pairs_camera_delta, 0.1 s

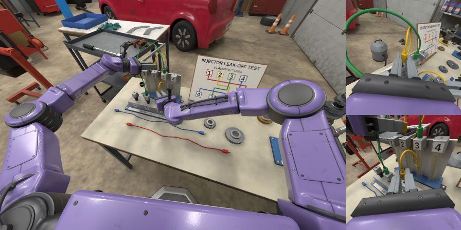R -69 -113 631, -37 -54 76, 92 -30 23, 14. L -118 -274 652, 85 -19 49, 46 70 -54, 14. Base. Camera 584, 0 -61 -79

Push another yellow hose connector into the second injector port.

R: position x=-2 y=+2 z=+0 rotation rx=+0.0 ry=-0.4 rz=+0.3 grip=-14 | L: position x=-1 y=+6 z=+0 rotation rx=+2.5 ry=+3.6 rz=-2.8 grip=-14 | base forward=+0 left=+0 turn_left=+0.0
